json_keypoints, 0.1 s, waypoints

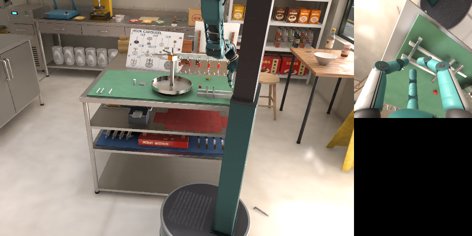R -5 -453 893, -2 3 -100, 96 28 -1, 22, tips 0 -20 153, 17 10 153, -17 10 153. Base. Camera -189 1199 1558, 27 -83 -49, -94 -33 4
{"arm": {"points": [-2.3, -457.1, 1012.6, -24.9, -459.2, 892.9, 15.6, -447.5, 892.5], "thumb": [0.0, -19.5, 152.6], "index": [16.9, 9.8, 152.6], "middle": [-16.6, 9.6, 152.6]}, "base": [0.0, 0.0, 0.000]}

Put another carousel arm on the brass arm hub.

{"arm": {"points": [-10.6, -452.2, 993.6, -31.4, -457.9, 873.6, 9.4, -446.5, 873.5], "thumb": [0.0, -19.5, 152.5], "index": [17.2, 9.9, 152.7], "middle": [-16.7, 10.2, 152.7]}}
